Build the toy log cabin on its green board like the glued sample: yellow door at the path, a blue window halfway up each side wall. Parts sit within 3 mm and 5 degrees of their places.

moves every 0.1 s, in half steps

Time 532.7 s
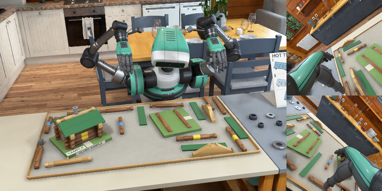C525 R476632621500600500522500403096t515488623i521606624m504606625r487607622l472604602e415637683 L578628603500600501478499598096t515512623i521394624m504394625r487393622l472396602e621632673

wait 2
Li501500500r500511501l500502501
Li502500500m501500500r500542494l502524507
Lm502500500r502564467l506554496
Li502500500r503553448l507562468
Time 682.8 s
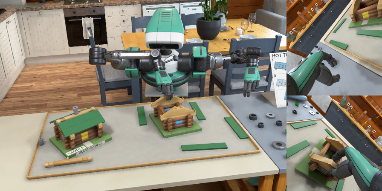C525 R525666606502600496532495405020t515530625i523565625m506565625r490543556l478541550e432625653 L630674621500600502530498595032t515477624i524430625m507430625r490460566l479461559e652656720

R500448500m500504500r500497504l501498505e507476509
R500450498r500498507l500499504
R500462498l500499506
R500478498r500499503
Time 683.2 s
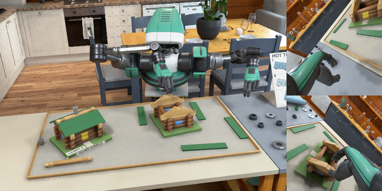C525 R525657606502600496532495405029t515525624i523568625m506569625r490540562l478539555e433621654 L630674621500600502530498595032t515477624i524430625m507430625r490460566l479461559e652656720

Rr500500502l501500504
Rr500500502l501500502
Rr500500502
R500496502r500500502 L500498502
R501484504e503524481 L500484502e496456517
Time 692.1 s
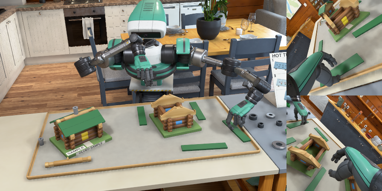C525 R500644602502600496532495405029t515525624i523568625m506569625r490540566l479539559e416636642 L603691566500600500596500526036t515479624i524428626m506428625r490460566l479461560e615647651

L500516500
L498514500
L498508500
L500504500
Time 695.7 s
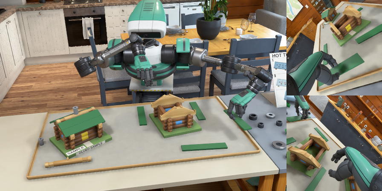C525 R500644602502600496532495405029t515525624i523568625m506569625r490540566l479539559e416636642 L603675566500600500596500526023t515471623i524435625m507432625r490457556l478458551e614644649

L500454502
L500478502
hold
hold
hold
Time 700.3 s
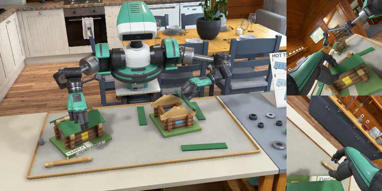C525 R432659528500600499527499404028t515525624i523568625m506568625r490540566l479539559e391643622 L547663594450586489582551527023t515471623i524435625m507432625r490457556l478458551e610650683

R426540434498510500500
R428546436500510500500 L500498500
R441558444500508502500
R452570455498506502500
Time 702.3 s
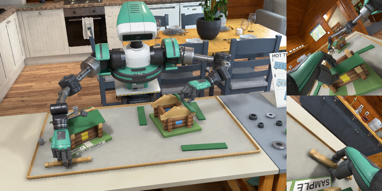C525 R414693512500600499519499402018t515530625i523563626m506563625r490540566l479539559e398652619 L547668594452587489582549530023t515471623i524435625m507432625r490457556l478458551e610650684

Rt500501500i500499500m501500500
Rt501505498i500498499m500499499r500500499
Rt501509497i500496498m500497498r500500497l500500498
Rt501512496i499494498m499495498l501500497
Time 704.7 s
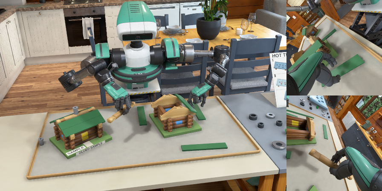C525 R473655552501600498587498451015t515532624i523562625m507562625r490542556l478542551e399646618 L565689620500600501599500512036t515478624i524428626m506428626r490460566l479461560e612643698

R592490560502462498500
R592492562502462498500
R592492562500460500500 L500498500
R592494562500460500500e550494485
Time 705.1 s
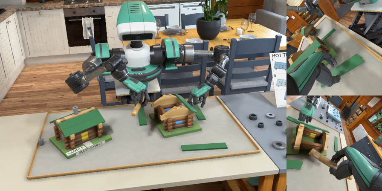C525 R492654565502600499597498477015t515532624i523562625m507562625r490542556l478542551e409646614 L565689620501600501599499511036t515478624i524428626m506428626r490460566l479461560e612643698

R592496560500462500500
R592498560500462498500
R592498562500462498500
R592500562500462498500
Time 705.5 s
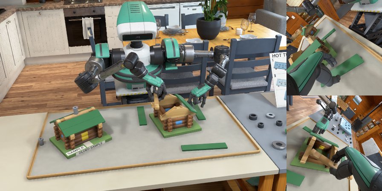C525 R511653577502600499600498504015t515532624i523562625m507562625r490542556l478542551e422645611 L565689619501600501599499511036t515478624i524428626m506428626r490460566l479461560e612643698

R590502562500464500500
R581508555500466500500
R568512545500472500500
R545518531500480498500e536500502
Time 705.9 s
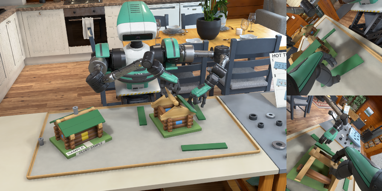C525 R527655588502600500596498527015t515532624i523562625m507562625r490542556l478542551e436645611 L565689620501600501599499511036t515478624i524428626m506428626r490460566l479461560e612643698

R526520519500488498500
R509514507
hold
R500500500
hold
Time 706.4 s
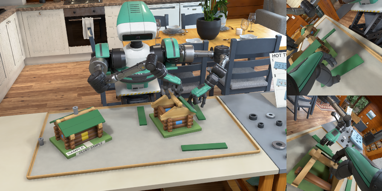C525 R530658589503600500595497530015t515532624i523562625m507562625r490542556l478542551e438646611 L565689619501600501599499511036t515478624i524428626m506428626r490460566l479461560e612643698

R500500500t502516495r500501500 L500500500
R500506500502502502500t502514496i499492497 L500508500
R500512498t502513497m499493498 L500516500498500502500
R500514500t502512497i499493498 L500518502
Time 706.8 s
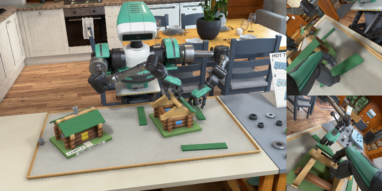C525 R530660589502600501596498529015t515531624i523561625m506562625r490543556l478542551e438646611 L565692619500600500599500511036t515478624i524428626m506428626r490460566l479461560e612644698

R500510500m499495498 L500514502
R500510500i499494499m500495498 L500508500
R500510500t501512497 L500504500t500498500i500504500m500503500
R500510500 Lt500496500i500506500m500506500
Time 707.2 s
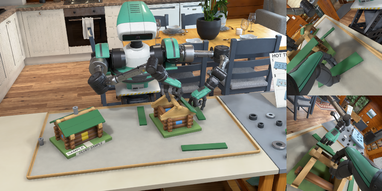C525 R530662589502600501596498529015t515531624i523562626m506562625r490543556l478542551e438647612 L565693620500600500599500511034t515478624i524429626m506429626r490460566l479461560e612644698

R500508500 Lt500496500i500506499m500501499
Rm500495498 L500500500t500498500i500502499m500501499
Ri499494498 Lt501494499i500503499m500502499r500499499l500499499
Rt501511497 L500500500t501493498m500504499r500500497l500500497
Lt501492498i499504499
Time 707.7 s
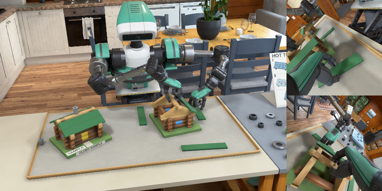C525 R530663589502600500596498529015t515531625i523562625m506562625r490543556l478542551e438648612 L565693620500600500599500511031t515476624i524431625m506431625r490460565l479461559e612644698

Li499505499r500500497l500500497
Lt500496500r500499497
L502500500t500497500m500503500l501499498
Lt500495500i500503500r500499498l501499498
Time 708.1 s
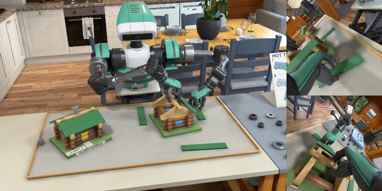C525 R530663589502600500596498529015t515531625i523562625m506562625r490543556l478542551e438648612 L565693620500600500599500511024t515472624i523434625m506432625r490459561l479461556e612644698

L500500500t500495499m500504499r500499498l501499498
L500498500t500494498i500503499r500500497l500500498
L500496500t500493498r500499497l500500498
L500492500
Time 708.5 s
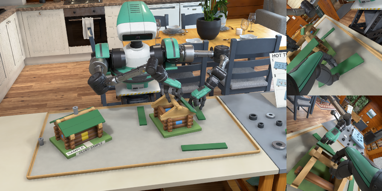C525 R530663589502600500596498529015t515531625i523562625m506562625r490543556l478542551e438648612 L565692620500600500599500511023t515472623i523435625m507433625r491459558l479460553e612644698

L500486500r499499498l500499498
L500484500r499499498
L500488500
Lr500499499l500499499
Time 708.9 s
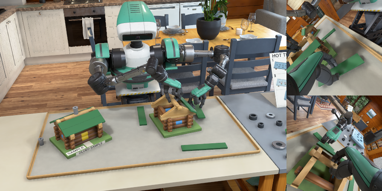C525 R530663589502600500596498529015t515531625i523562625m506562625r490543556l478542551e438648612 L565690620500600500599500511023t514472623i523435624m507433625r490458556l478459551e613643698

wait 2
Rt500506498i500497499m500498499
Rt499500500i500499500m500499500
R500498500t500499500i500501500m500501500
R500492500t500498500i500502500m500502500 L500496500
R500478500t500498500i500503500m500503500 L500482500
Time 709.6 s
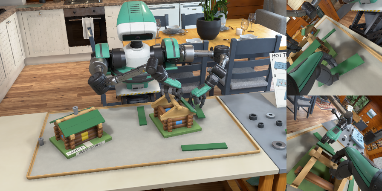C525 R530662589502600501596498529019t515529625i523563626m507563625r490543556l478542551e438648612 L565690620500600500599500511023t514472623i523435624m507433625r490457556l478458551e612643698

R498462502t500498500i500503500m500503500 L498464498
R487442509500502500500t500495500i500505500m500505500r500500503l500499503 L493444493500498504500
R472436519500504500500t500498500i500502500m500502500r500499504 L487430487499496508500
R448448533500508500500t500494500i500506500m500506500r500498507l501498506 L480416480499494512500
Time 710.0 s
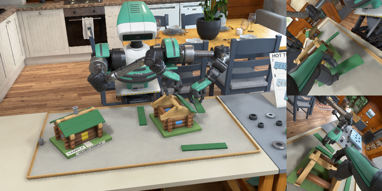C525 R527652591502600500596498528027t515525625i523567626m507568625r490542558l478541553e437643611 L564679618497600499599503512023t514472623i523435624m507433625r490457556l478458551e612643696

R427474547500510500500l501499503e422508498 L475410473500494516500
R414504552500512500500r500501504e403524502 L469410467500492518500e496498459
R414526554500512502500r500500502l500500502 L464418460498490522500
R418544552502512502500r500500502 L457438451495488526500
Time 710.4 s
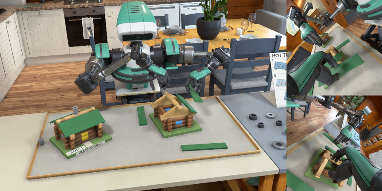C525 R511651601502600499598498520035t515521625i523572626m507572625r490542564l478540556e419647612 L557661611485599498597515518023t514472623i523435624m507433625r490457556l478458551e612643688

R424552551502510502500r500499502 L451458447495488530500
R433568543502510500500l500500501 L447474444493486533500
R444580536502508500500 L449486445493486533500
R455592530502506502500l501500501 L455498449493486529500
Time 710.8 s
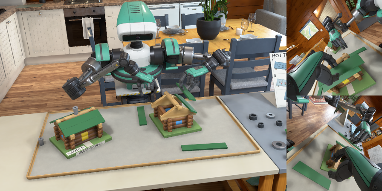C525 R497664610502600499599498513036t514521625i523572626m507572625r490541566l478540558e401657618 L546655599464593492589537526023t514472623i523435624m507433625r490457556l478458551e610646681

R463594524502504502500 L462508456494488523500
R472588519 L473518471494492517500
R478576516500502500500l500499501 L484524484495494510500
R487556511 L493516493
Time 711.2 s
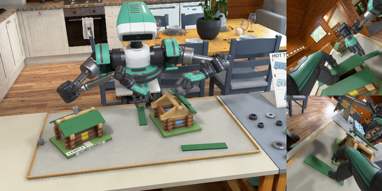C525 R491682614501600500599499510036t514521625i523572626m507572625r490541566l479540559e391665627 L539657592453587487582549530023t514472623i523435624m507433625r490457556l478458551e609649679

R493540505500502500500
R498520502
R498508500
hold
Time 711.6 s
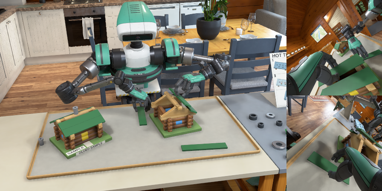C525 R490688614501600500600499509036t515521625i523572626m507572625r490541566l478539560e389667629 L539658592453587486582549530023t514472623i523435624m507433625r490457556l478458551e609649679

hold
R500508500e498496502 L498506502500500502500
R500518500 L496514504
R500520500 L498516502
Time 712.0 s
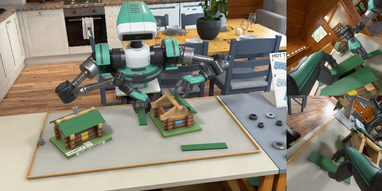C525 R490690614501600500600499509036t515521625i523572626m507572625r490541566l478539560e389667629 L539660592452587486581550530023t514472623i523435624m507433625r490457556l478458551e609650680

R500516502 L500514500
R500510500 L500510500
Rt500504500i500497500m500497500 L500508502
Rt500506500i500494500m500495500 L500506502
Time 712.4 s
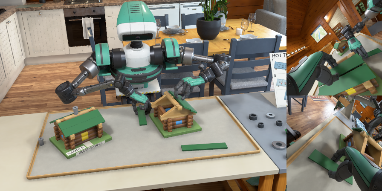C525 R490692614501600500600499509034t515522625i524571626m507571625r490541566l478539560e388668630 L539662592452586486581550530023t514472623i523435624m507433625r490457556l478458551e609650680

Rt500503500
Rt501504499i500498499m500499499 L500502500
Rt501509498i500497499m499498499r500500498l501500498
Rr500500497
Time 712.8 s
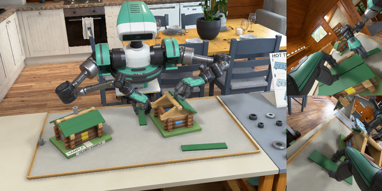C525 R490692614501600500600499509031t515524624i524570625m506570625r490541565l479539559e388668630 L539663592452586486581550530023t514472623i523435624m507433625r490457556l478458551e609650680

R500498500t501509498i499496499m500497499l501500497
Rr500500497l500500497
Rm500497499r500500497
Rt500505499i500497500m500497500l500501498
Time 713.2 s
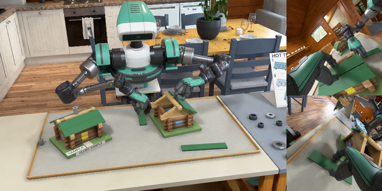C525 R490692614501600500600499509024t515528623i523567625m506568625r490540561l479539555e388668630 L539663592452586486581550530023t514472623i523435624m507433625r490457556l478458551e609650680

Rt500506499r500501498l501501498
R500498500t501507498i500497499m500496499r500501498
R500498500t501508498i500497499r500501497l500501498
R500494500l500501498
R500490502r500501498
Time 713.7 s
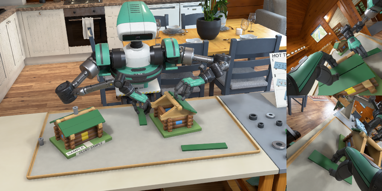C525 R490691614501600500600499509023t515529624i523566625m507568625r490541558l479541553e388668630 L539663592452586486581550530023t514472623i523435624m507433625r490457556l478458551e609650680

R500486502r500501498l500501498
R500486500
R500490500
hold
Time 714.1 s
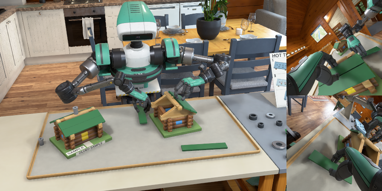C525 R490689614501600499600499509023t515529623i523566625m507568625r490542556l478542551e389667629 L539663592452586486581550530023t514472623i523435624m507433625r490457556l478458551e609650680

R500498502
hold
R500496500
R500482500 Lt501497499i500499500m499501499r500501502l500501501
R502464498 Lt501504500i500494501m500497500r500502507l501502505
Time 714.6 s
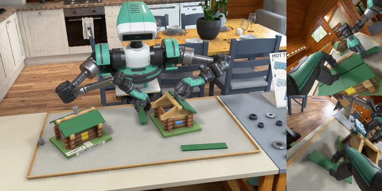C525 R490687614501600500600499509023t515529623i523566625m507568625r490542556l478542551e389666629 L539663592452586486581550530023t514472623i523435624m507433625r490457556l478458551e609650680

R505440494498498498500 L500494500t501508501i500491501m500494500r500502506l500501506
R507422489499498494500 L500488500t500509501m500494501l501502507
R510410485501496492500 L500476500r500500502
R514404479503496488500 L500464496500498500500r500500502
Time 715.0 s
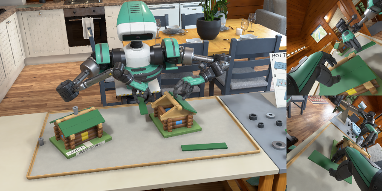C525 R492673612505600499599495511023t515529623i523566625m507568625r490542556l478542551e392662625 L539660592452587486581550530038t515480624i523427625m506427625r490459562l479461558e609650680

R521414468504494482500 L506458483500488496500r500500502l500500501
R531432455504492476500 L511464467503478492500t500498500m500501500r500500503l500500501
R536460445505488470500e529508487 L513476453505470488500t500494500i500502500m500503499r500500502l500499500
R540480440505488466500 L516488445507466487500t500498500m500502500r500500502l501500500
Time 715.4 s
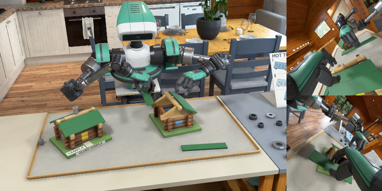C525 R498658604521598503596479517023t515529623i523566625m507568625r490542556l478542551e399660620 L541654586459589482579545542037t515479624i523427625m506427625r490460565l478461559e608648677

R541494436506488464500 L516494443507464487500t500497500m500502500e494478477
R541498438507488467500 L518494444507462487500t500502500m500499500
R538508444507490469500 L518496444507462487500
R531516453507492475500 L518498442509462489500m500499500
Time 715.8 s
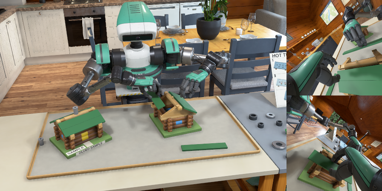C525 R507657591543590511587456523023t515529623i523566625m507568625r490542556l478542551e408667619 L545653574473594478569535564035t515478624i523428625m506428625r490460566l479461559e607644671

R521526468504494482500 L516502441509462489500
R512526481501498488500 L518508442509462489500
R505518492 L518522442511462489500
L518536442513462489500
